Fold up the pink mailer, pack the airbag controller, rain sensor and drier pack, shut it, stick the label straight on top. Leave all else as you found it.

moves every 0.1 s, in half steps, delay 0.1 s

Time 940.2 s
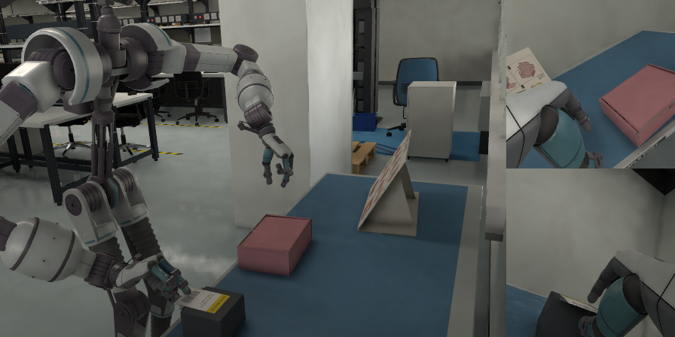C518 R445657500577553463538417460012t522535653i523582655m508554592e310581497 L512634640488598484420500560022t521472653i522412654m509446593e484540772

Rt500505500i501494500
hold
Rt499504500i500495500
Rt499504500i500495500
Rt499504500i500495500
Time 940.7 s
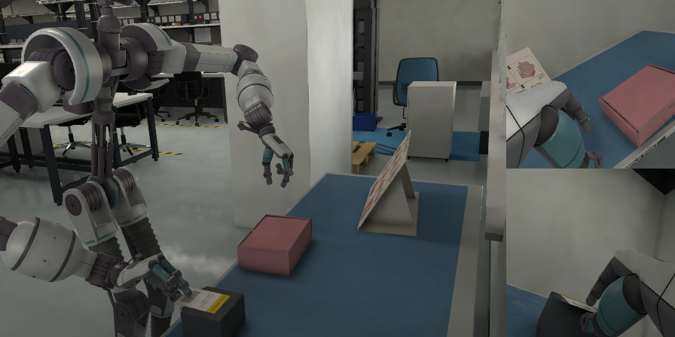C518 R445657500577553463538417460004t522541653i524575655m509554592e310581497 L512634640488598484420500560022t521472653i522412654m509446593e484540772

Rt500504500i501495500
Rt501505500i501494500
Ri501495500
Ri500499500
Rt500503498i500496498
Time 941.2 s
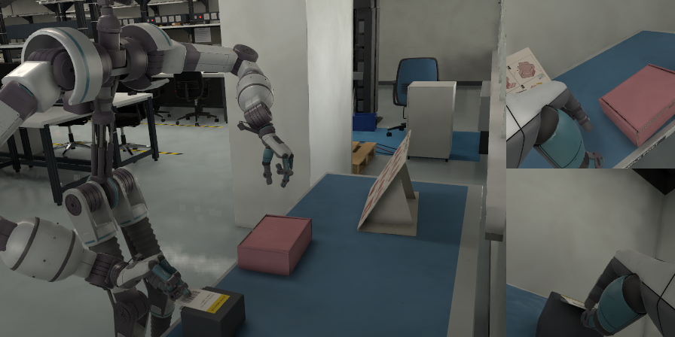C518 R445657500577553463538417460000t521546654i525569656m509554592e310581497 L512634640488598484420500560022t521472653i522412654m509446593e484540772

Rt500507498i501492497m500500497
Rt501509497i502489496m500499496
Rt501508498
Rm500500496
Rm500500496
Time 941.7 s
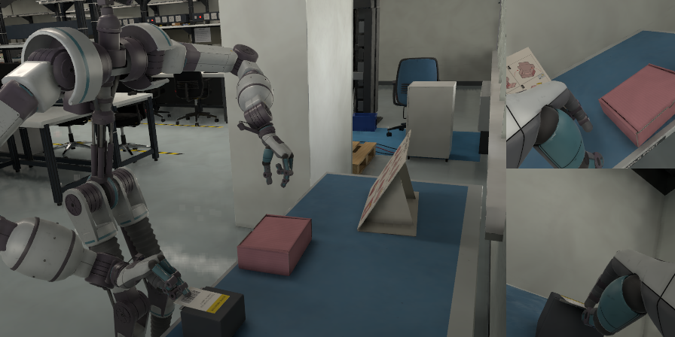C518 R445657500577553463538416461000t521548653i525568655m509553589e310581497 L512634640488598484420500560022t521472653i522412654m509446593e484540772

Rm500500496
Rm500500496
Rm500500496
Rm500500496
R500496500
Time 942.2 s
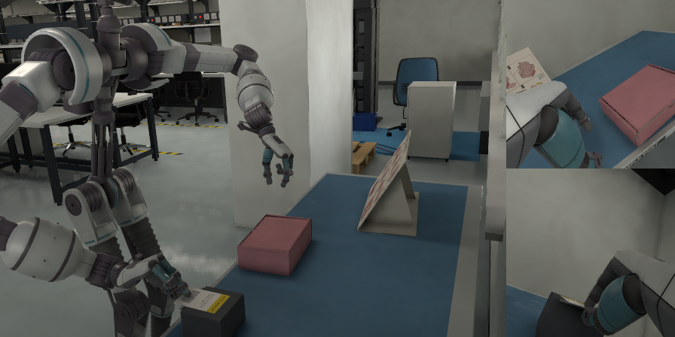C518 R445657500577552463538416461000t522548653i525568655m509554582e310581497 L512634640488598484420500560022t521472653i522412654m509446593e484540772

R500488500m500501498
R500478500e501478487
R498466499501500503500
R497440501504500506500m500502499
R497416501504500510500
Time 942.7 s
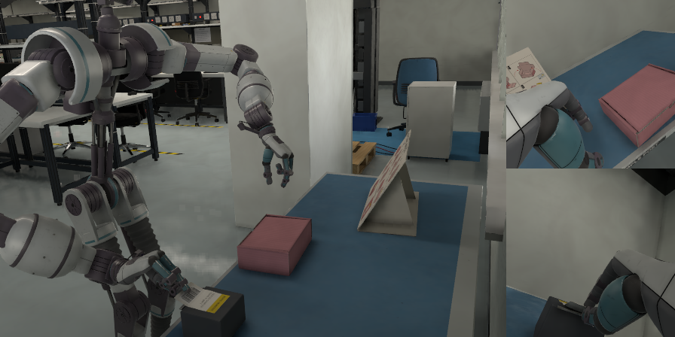C518 R446651500576554463539417460000t522549653i525565654m509555580e310575494 L512634640488598484420500560022t521472653i522412654m509446593e484540772

R500394500506500513500t500507498m500501499
R503392499507500516500
R503408499506500513500
R505434504505500509500
R517468522503498503500
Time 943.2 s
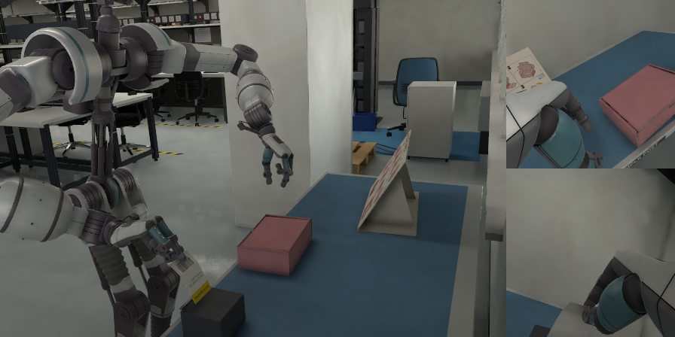C518 R445628500569563466548424456000t521549653i525565654m509556579e307553487 L512634640488598484420500560022t521472653i522412654m509446593e484540772

R534488544
R554504574e527590518
R569506591500498500500e541614527
R577506602e550624535
R578504605500496500500e558624543
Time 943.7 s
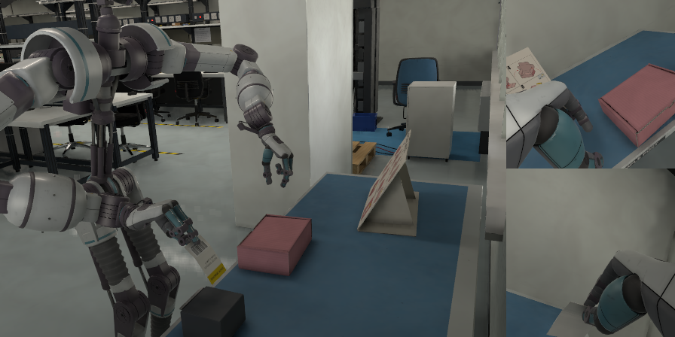C518 R457627515569565468549425456000t521549653i525565654m509556579e315574492 L512634640488598484420500560022t521472653i522412654m509446593e484540772

R576504606e565618548
R575510604500496500500e571614553
R577504602e578606558
R576508604500496500500e581600561
R576506604e586592565
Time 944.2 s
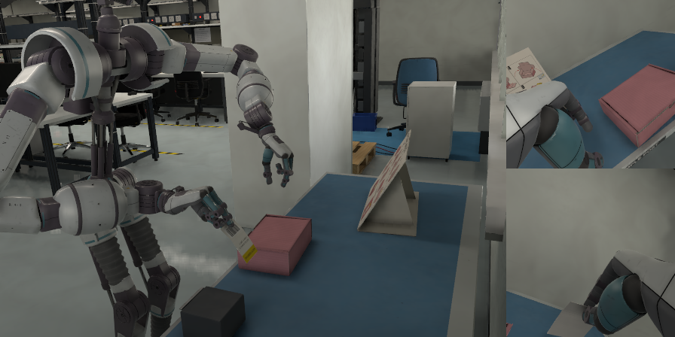C518 R477628541570565469550425457000t521549653i525565654m509556578e333602505 L512634640488598484420500560022t521472653i522412654m509446593e484540772

R576508604500496500500e587584568
R576506604e589574573
R575506604501496498500e588566575
R575506604e590558577
R572508598502496501500e586550576
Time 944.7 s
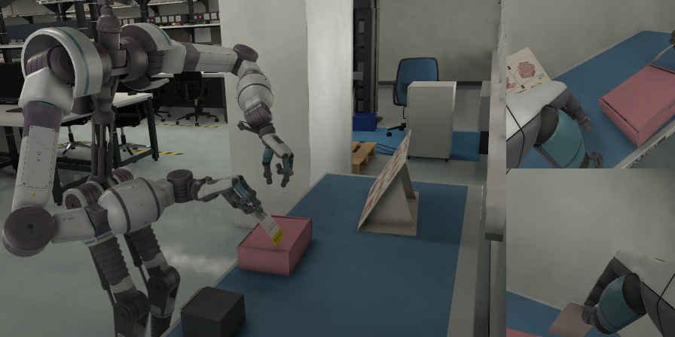C518 R496629567571564470551424458000t521549653i525565654m509556578e356621524 L512634640488598484420500560022t521472653i522412654m509446593e484540772

R560502580e571536563
R543504558e551522544
R520504530500498500500e525512523
hold
R498500499
